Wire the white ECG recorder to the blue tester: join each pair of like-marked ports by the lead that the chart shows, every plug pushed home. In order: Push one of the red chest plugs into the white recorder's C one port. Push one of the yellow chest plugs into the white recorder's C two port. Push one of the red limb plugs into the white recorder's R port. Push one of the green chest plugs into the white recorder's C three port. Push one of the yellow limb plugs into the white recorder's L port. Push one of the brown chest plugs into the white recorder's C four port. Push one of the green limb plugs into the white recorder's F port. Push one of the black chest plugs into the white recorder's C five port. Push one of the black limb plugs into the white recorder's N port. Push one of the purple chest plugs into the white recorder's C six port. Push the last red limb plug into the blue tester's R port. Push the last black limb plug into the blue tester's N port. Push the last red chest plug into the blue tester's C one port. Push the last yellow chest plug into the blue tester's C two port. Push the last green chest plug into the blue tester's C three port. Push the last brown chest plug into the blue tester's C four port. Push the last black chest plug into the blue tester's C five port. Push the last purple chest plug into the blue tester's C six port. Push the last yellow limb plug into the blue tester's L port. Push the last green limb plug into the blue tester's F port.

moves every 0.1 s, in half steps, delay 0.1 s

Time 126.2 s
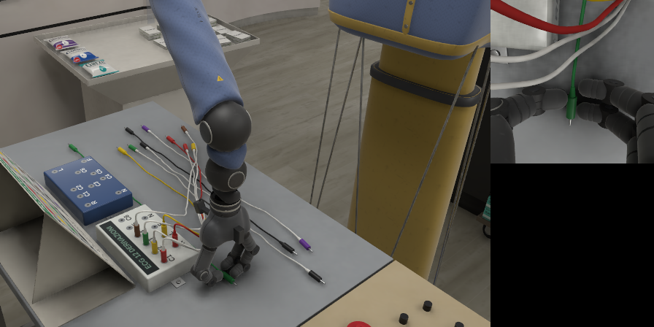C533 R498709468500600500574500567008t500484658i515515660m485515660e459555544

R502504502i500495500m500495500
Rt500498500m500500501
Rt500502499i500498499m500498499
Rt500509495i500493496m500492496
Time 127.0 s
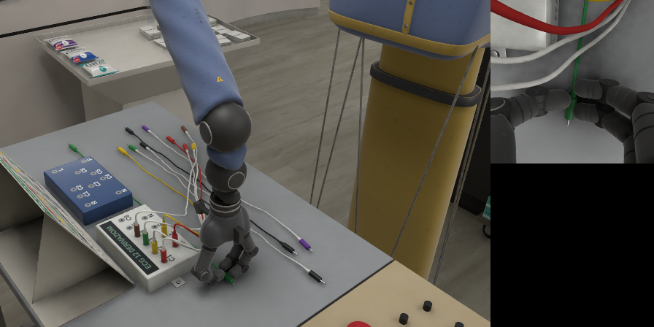C533 R498709468500600500574500567002t500487657i515511659m485512659e459555544

R502460502500504502500t500510494i500491496m500491496
R495438508500522502500t500508496i500493497m500492497
R488426517500546500500t500506497i500495498m500494498
R482424524500564500500t500505498m500495498
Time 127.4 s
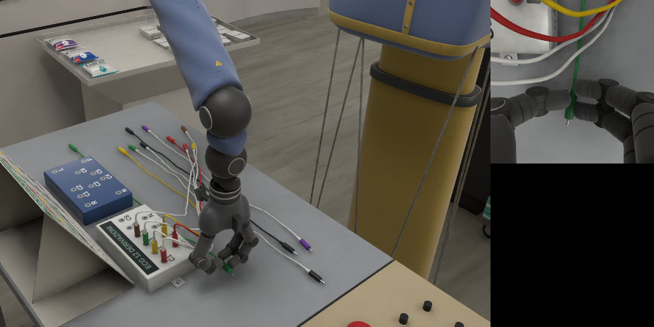C533 R497698470500600499584501554002t500487658i515510659m485512659e455550549

R478430524504576500500e470486537
R478442520508582501500t500507497i500495498m500495498e482492524
R478452516510582501500e488496517
R479462512512580499500t500508496i500494497m500494497
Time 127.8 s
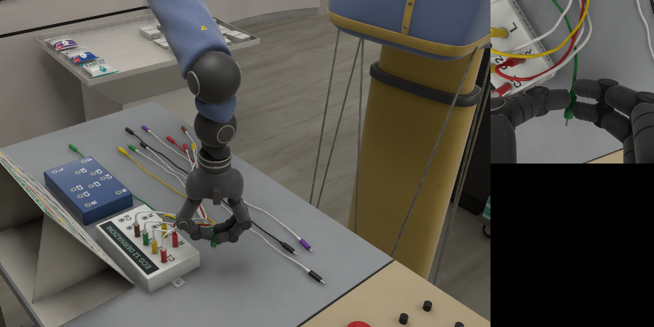C533 R492685474500600503600500499001t500487658i515510660m485511659e449547556

R477468510514580497500t500508495m500493497
R477472510517580496500t500509495i500493497m500492497e498508504
R477470510515580493500i500493496e496484504
R477468510513580491500e486494521
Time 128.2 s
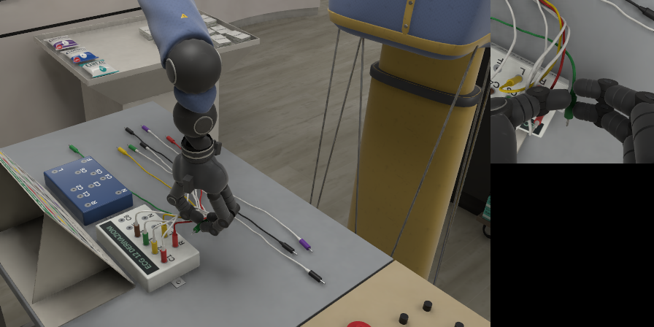C533 R486679476508599512582500443001t500487659i515510660m485511660e447546559

R477470512511580489500t500510494i500492496m500491496e476514540
R475474514512580485500
R473474513510578483500t500511493i500491495m500490495
R472478515508574479500
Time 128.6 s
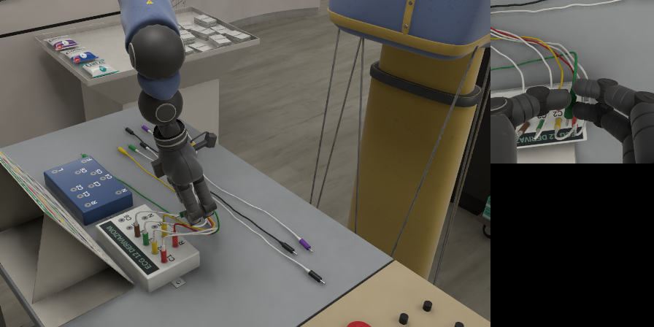C533 R481674479525596510537500407001t500487659i515510660m485511660e441551570

R474482516504570476500t500513492i500490494
R472484519501568472500
R470486523497570468500i500489494m500489495
R467490527494572461500
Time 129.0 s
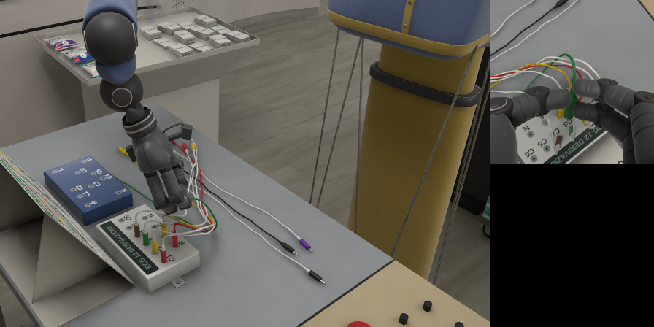C533 R475670482544589493486500401001t500487659i515510660m485511660e433561593

R465494527488570459500t500514491m500488494
R465496527480564462500t500515490i500488493m500487493
R469498525477558466500
R475498526475556467500
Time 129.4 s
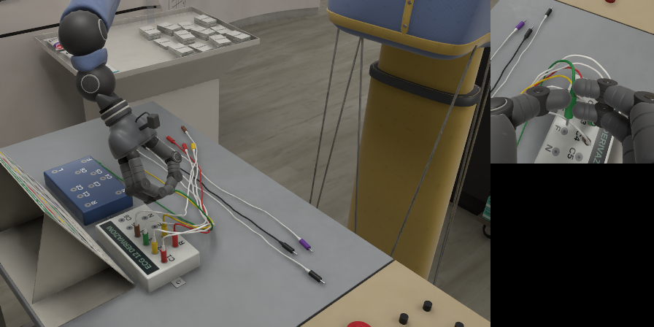C533 R467669487556573461442500418000t500487659i515510660m485511660e430577627

R480498522472550473500t500516489i500487492m500486492
R480498522472548477500e527556637
R482500518472546479500e530548622
R486508517470542481500t500518488i500486491m500485492
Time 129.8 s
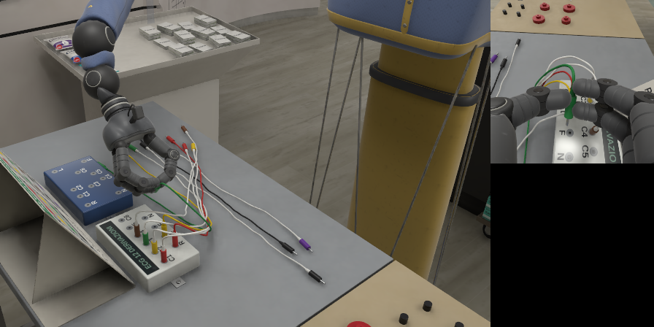C533 R462668491548555431418501443000t500487659i515510660m485511660e435588655

R489514513467538485500
R491518513465536487500
R495530510463532486500
R501546506459526486500
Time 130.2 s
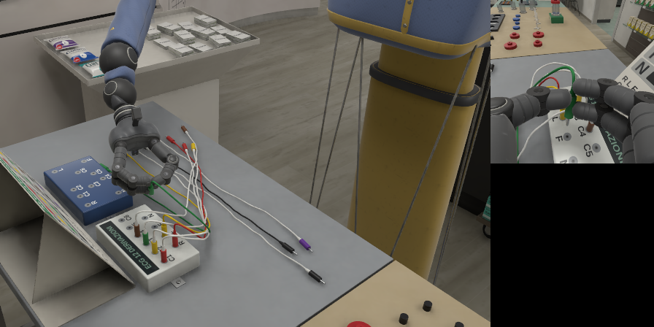C533 R458672493533533411406500465000t500487659i515510660m485511660e444600670

R504556502457522488500
R506554503461520490500
R508544501469516493500
R508526501480510498500
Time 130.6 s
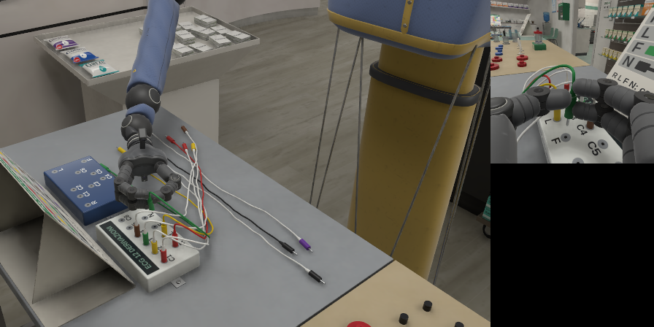C533 R458682493523507403403501477000t500487659i515510660m485511660e455619672

Re513518493
hold
hold
hold
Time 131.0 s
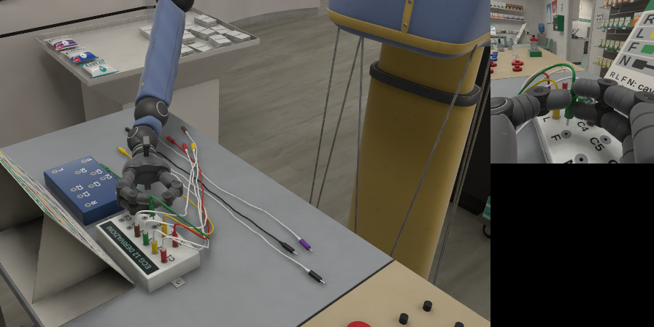C533 R458683494521503402402500479000t500487659i515510660m485511660e457621672

hold
R502508500
R502518502
R504518498
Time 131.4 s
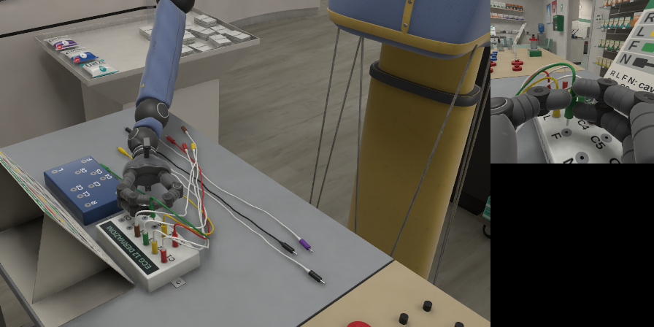C533 R458685494521503402402500479000t500487659i515510660m485511660e458622671

R503510494500500500500
R505508492
R505506492
R504506496
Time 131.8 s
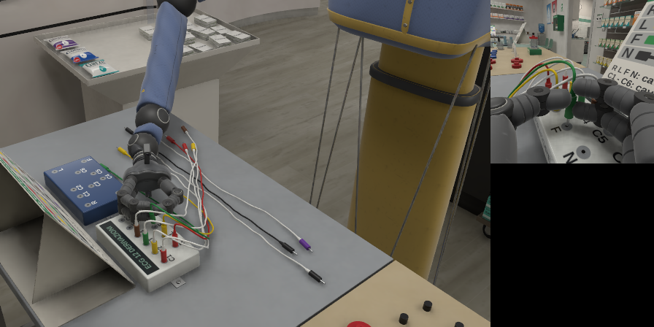C533 R458688492521503402402500479000t500487659i515510661m485511660e459624669

R504506500
R505508509499500506500
R507508515497500512500
Rt500519487i500484490m500484491
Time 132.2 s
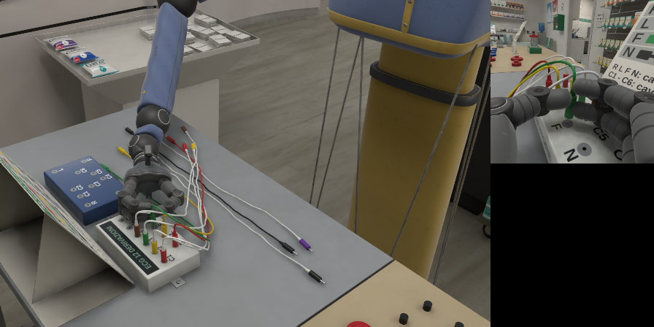C533 R459689493521502402402496479000t500487659i515510661m485511661e459624670

R503506508
hold
hold
hold
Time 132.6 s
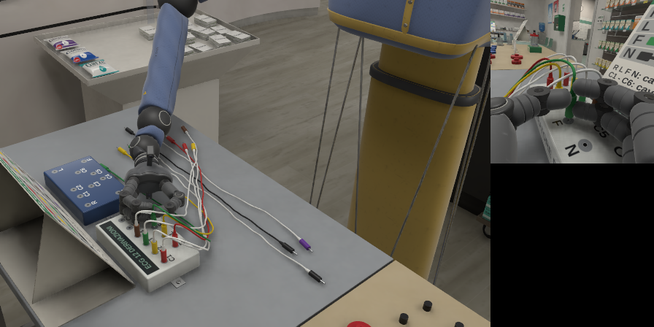C533 R459689494521502402402494479000t500488660i515510661m485511661e459624670

R503506506
R503512506
R501518506
R501522506
R503522506504500500500
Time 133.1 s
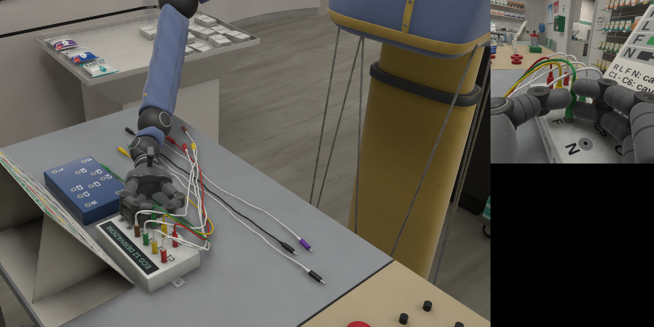C533 R459690494521501402402494479000t500487660i515510661m485511661e460625669

R503524506
hold
hold
R502508504
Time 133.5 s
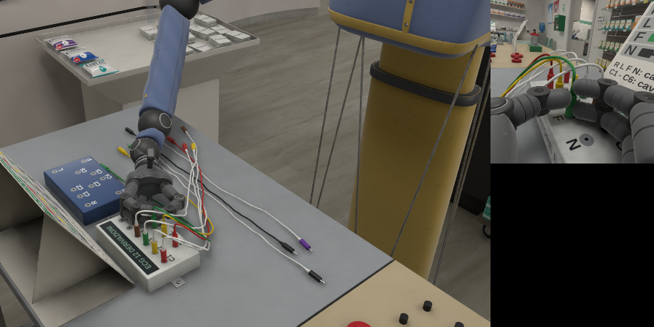C533 R459691494521502402402494479000t500487660i515510661m485511661e460625669

R501502506
hold
R502502504
hold
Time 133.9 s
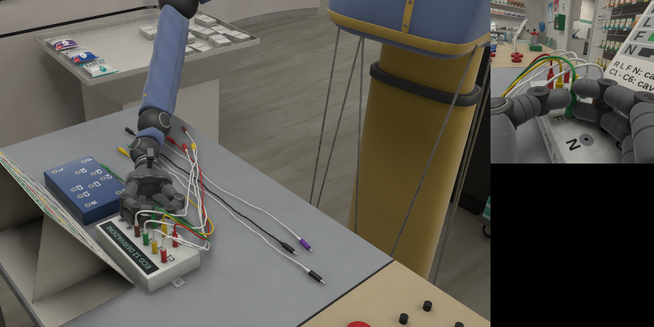C533 R459691494521502402402495479000t500487660i515510661m485511661e460625670

hold
Rt500517488i500486492m500485491
Rt500507494i500496496m500495495
Rt500495498i500507499m500505498
Rt500491499i500511499m500509499
Rt500490499i500512500m500510500
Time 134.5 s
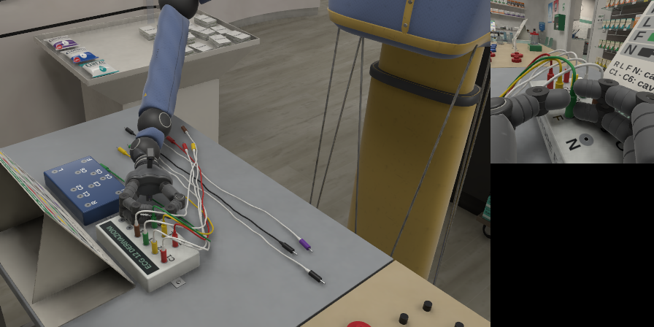C533 R459692494521503402402495479008t500484658i515514659m485515659e460625670

R504498502i500507501m500507501
Rt500498500m500503500
R504496500
R502494504m500499500
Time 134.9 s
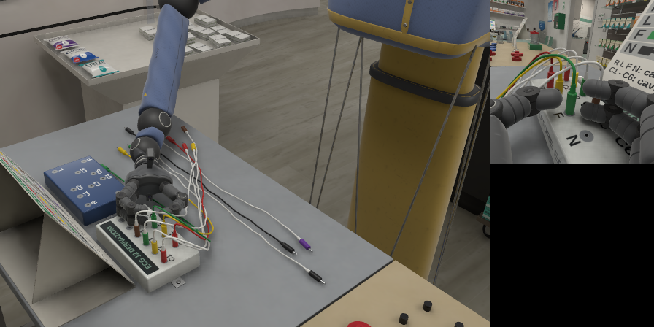C533 R459692494521503402402495479021t500477658i515521660m485521660e459625670

R499492514i500499500
R498492522
R498490524
R498492518
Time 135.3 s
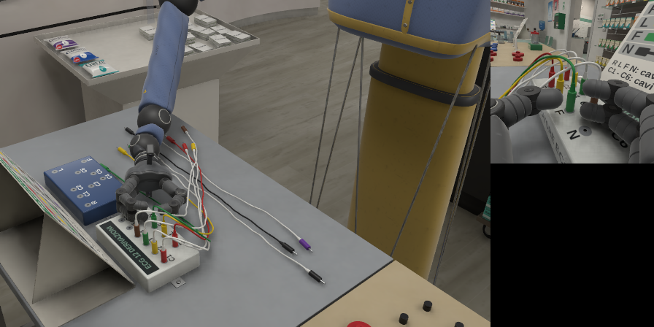C533 R458690498521503402402495479020t500478658i515520660m485520660e459623673

hold
hold
hold
hold
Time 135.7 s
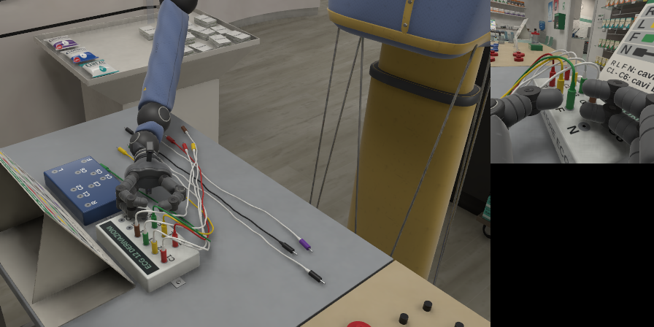C533 R458690499521503402402495479020t500478658i515520660m485520660e459622674

R501472508508500503500e479466514
R500442516518500504500t500503499i500498499m500498499
R496412522527500507500t500502500i500498500m500498500
R500400524533496507500t500503499i500497499m500497499
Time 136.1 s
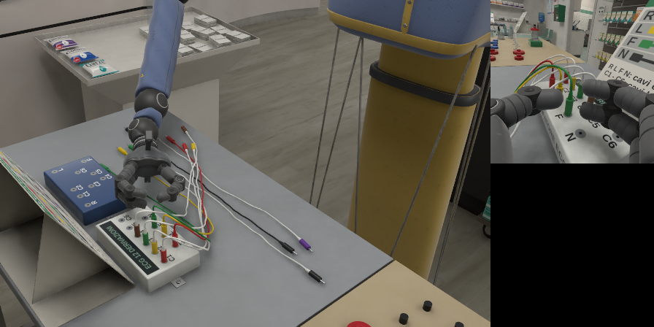C533 R457681502520515403402495479017t500480658i515519660m485519659e453611680

R508406517537488510500t500507497i500494498m500494498
R522426506537478510500t500501500i500499500m500499500
R528442497537470512500t500498501i500501501m500501501
R537462488535462513500t500496502
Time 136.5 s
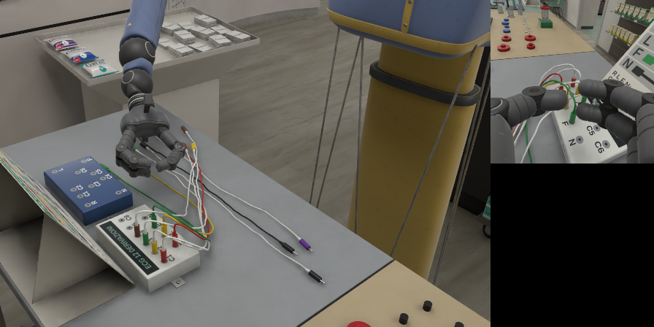C533 R461665504529540413406495466012t500482657i515516659m485516659e443592681

R546480478533456513500i500502501m500502501
R553490473531452515500
R555492471530452519500
R557492471530452521500
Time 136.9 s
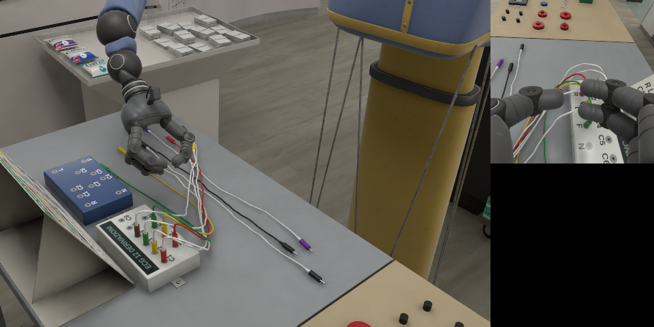C533 R471664500547560436422495437016t500480658i515518660m485518660e436587662

R561492468530448525500
R568490464529444529500
R572490463527440533500e485448308
R572492465523440536500e497442307
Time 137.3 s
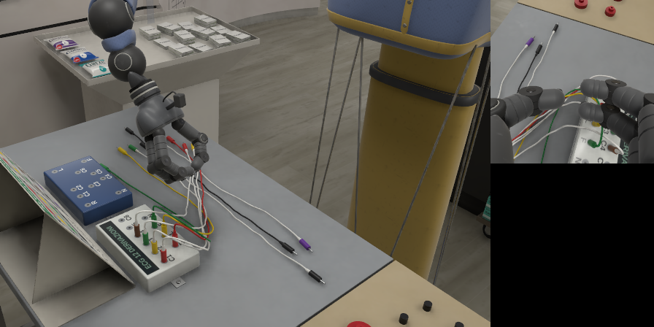C533 R484663494552579468453496412016t500480658i515518660m485518660e431580628

R574494465518438538500e513444310
R576496465514434538500e526444314
R578500465510430537500
R576504467505428533500
